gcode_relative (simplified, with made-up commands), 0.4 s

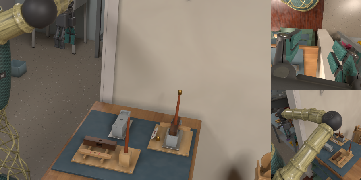R 315 308 289, 0 0 -100, 0 100 0, 72. Camera 1368 -1217 959, -36 82 -43, 89 44 8

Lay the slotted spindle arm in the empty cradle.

G91 G1 X40.1 Y-33.8 Z-20.7 A0.0 B0.0 C1.5 S53.9
